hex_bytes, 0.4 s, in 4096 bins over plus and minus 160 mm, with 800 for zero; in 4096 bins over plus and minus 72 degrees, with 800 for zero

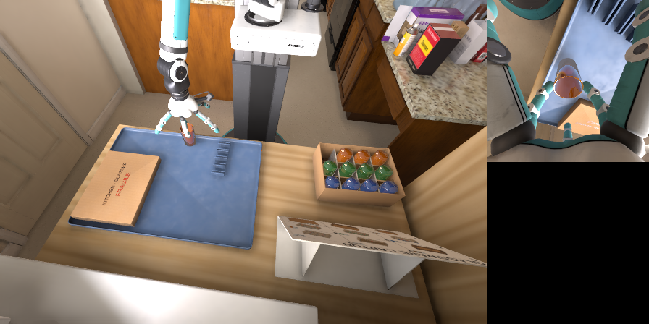R -201 642 600, 0 100 -1, -56 0 -83, 158, tips 0 -118 127, 111 -36 129, 21 28 153, -69 95 129, -32 -11 153. Base. Camera 1552, 1 83 56, 100 -2 0

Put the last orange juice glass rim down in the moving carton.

BBEAE779B79F87A8010008008008008008008007F27FE80680080080080E80C808800800800
